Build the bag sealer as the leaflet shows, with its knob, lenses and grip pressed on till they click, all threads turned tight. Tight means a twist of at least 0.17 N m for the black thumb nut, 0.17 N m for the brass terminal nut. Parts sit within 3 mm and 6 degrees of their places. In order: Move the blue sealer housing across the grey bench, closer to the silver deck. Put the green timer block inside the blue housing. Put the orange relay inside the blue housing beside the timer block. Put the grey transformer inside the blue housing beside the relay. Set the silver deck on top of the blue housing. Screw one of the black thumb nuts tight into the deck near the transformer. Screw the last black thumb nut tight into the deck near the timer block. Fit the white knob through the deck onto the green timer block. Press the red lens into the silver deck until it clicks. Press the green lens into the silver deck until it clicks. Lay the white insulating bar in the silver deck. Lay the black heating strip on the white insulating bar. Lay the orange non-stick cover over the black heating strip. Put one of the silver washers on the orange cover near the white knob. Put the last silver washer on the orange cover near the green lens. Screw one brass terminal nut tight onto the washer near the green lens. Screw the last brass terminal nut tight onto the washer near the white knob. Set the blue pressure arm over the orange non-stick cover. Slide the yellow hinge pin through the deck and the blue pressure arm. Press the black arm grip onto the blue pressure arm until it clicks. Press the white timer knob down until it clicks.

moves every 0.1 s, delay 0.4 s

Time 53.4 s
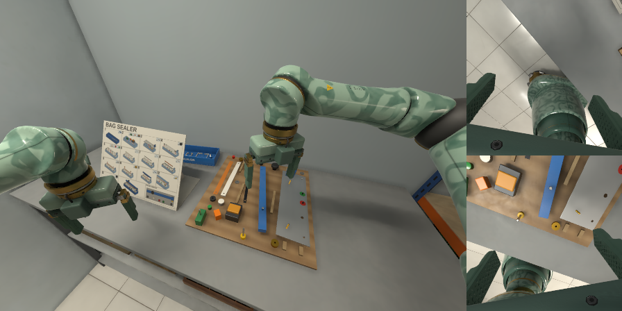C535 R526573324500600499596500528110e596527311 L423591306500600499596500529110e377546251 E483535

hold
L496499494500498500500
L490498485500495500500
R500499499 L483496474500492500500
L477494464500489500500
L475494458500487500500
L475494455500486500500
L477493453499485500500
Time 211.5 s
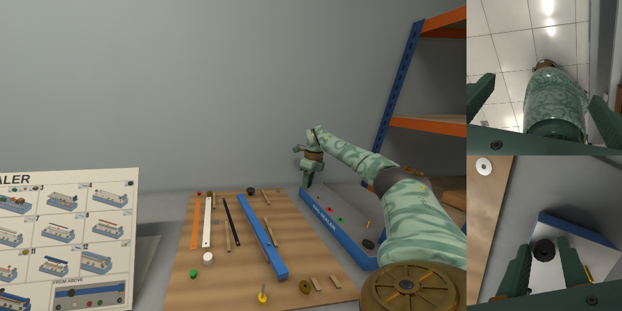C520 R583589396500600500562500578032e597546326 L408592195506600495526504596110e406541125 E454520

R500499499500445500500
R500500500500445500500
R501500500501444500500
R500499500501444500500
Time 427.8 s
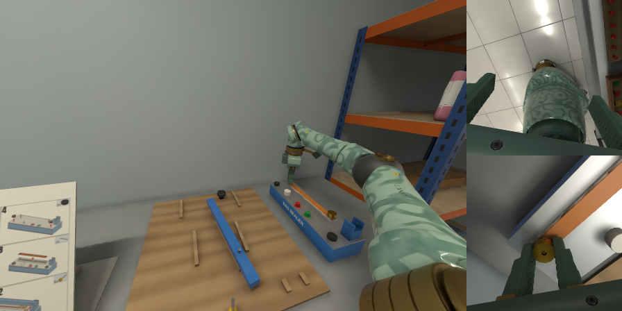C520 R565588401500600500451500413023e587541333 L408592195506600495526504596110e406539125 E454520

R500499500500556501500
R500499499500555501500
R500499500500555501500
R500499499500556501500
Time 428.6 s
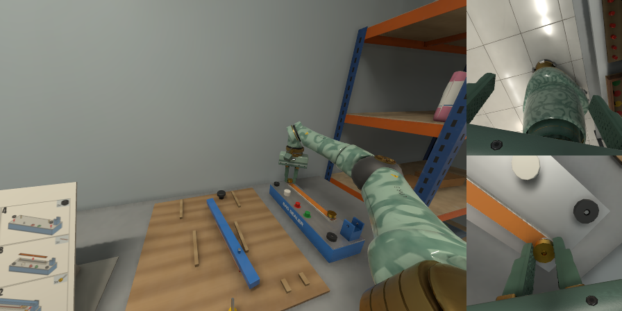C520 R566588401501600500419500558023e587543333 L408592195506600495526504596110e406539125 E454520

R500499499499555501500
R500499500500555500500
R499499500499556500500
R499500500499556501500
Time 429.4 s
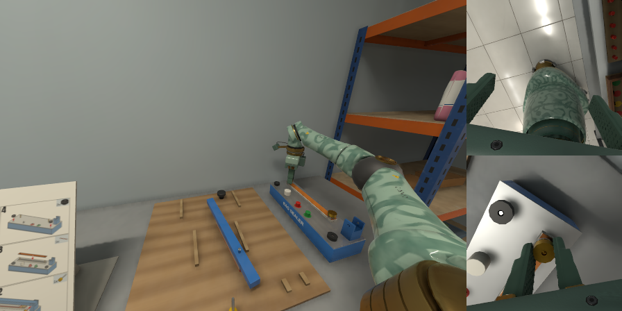C520 R566587401501600500567500575023e587543333 L408591195506600495526504597110e406538125 E454520

hold
R499499500500500501510
R499499500500500501509
R500500500500495500500
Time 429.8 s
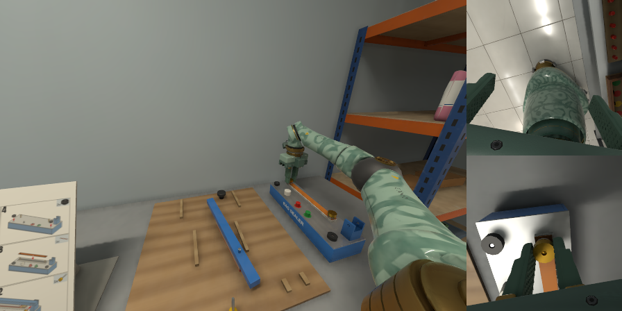C520 R566587401501600500594499534022e587543333 L408591195506600495526504596110e406538125 E454520

R501500499500476500500
R501500499500456500500
R500499500500446500500e501496499
R500499500501444500500
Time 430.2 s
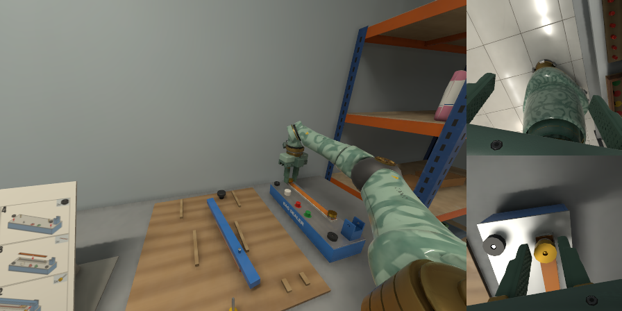C520 R566587401500600500594500534031e587543333 L408591195506600495526504596110e406538125 E454520

R500499500501445500500
R501500499500445500500
R500499500500444499500
R500499500501444500500
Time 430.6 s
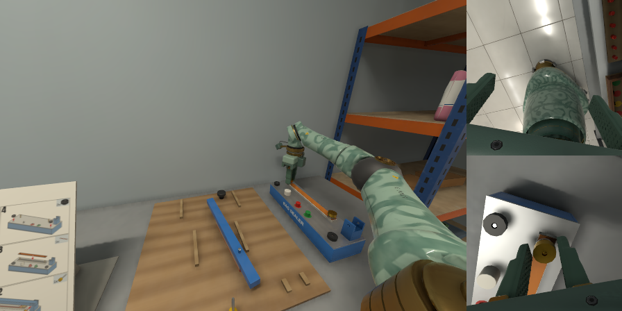C520 R565587401500600500554500584031e587542333 L408591195506600495526504596110e406538125 E454520

R501499500501444500500
R501500499501445500500
R500500499501445500500
R500499500500444499500
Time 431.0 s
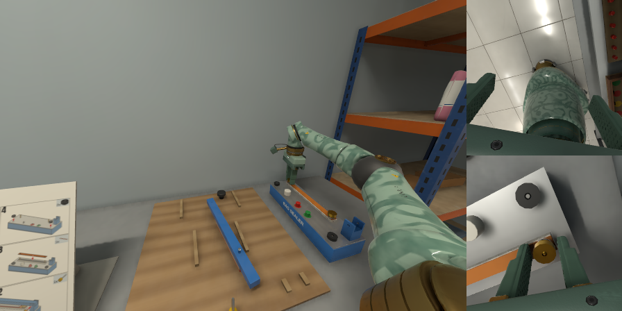C520 R565587401500600500474500597031e587542333 L408591195506600495526504596110e406539125 E454520

R500499500500444499500
R500499500500444500500e501496500
R501499500501445500500
R501499500501445500500
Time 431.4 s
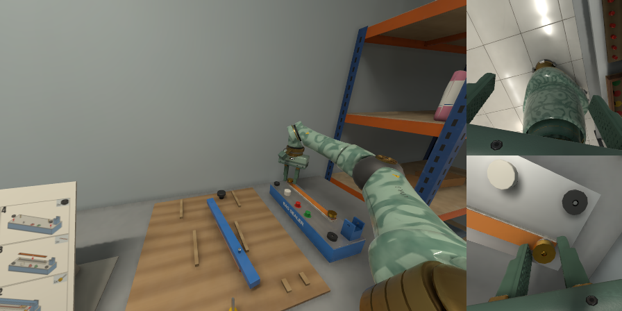C520 R566587401500600500411500546031e587542333 L408591195506600495526504596110e406539125 E454520

R501500499500444500500
R500500499500444500500
R500499500500444500500
R501499500501445500500
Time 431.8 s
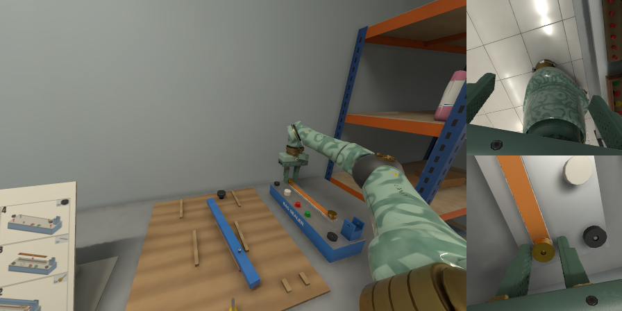C520 R566587401500600500407501464031e587541333 L408591195506600495526504596110e406539125 E454520

R500499500501445500500
R501499499500448500500
R500499499500467500500
hold
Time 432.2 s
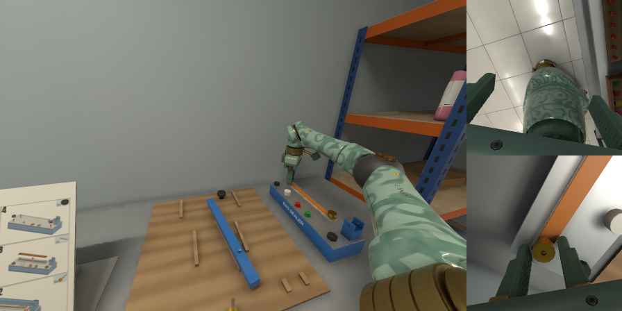C520 R566587401500600500464500407031e587541332 L408591195506600495526504596110e406539125 E454520

hold
R500500500500500500469
hold
hold
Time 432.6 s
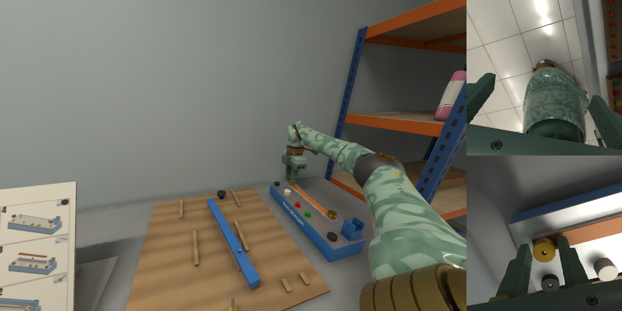C520 R566587401500600500523500403031e587541332 L408592195506600495526504596110e406539125 E454520

R501499500
R501499500500504500500
R501499500500524500500e501498500
R500499500500544500500
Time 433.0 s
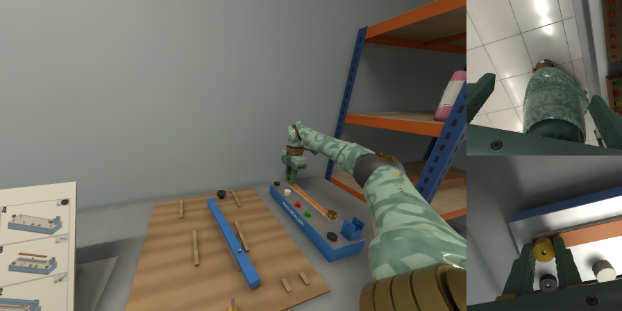C520 R566587401500600500524500403023e587541332 L408592195506600495526504596110e406539125 E454520

R500499500499553500500
R500499500499556500500
R500499500500556500500
R501499499500556500500
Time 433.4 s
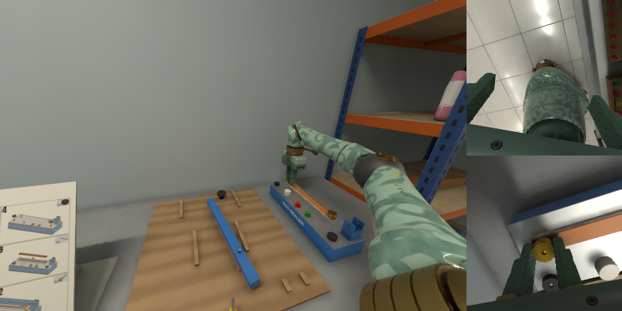C520 R566588401500600500500500400022e587541332 L408592195506600495526504596110e406539125 E454520

R500499499500555501500
R500499499500555501500
R500499499499556501500
R500499499499556501500e500498501
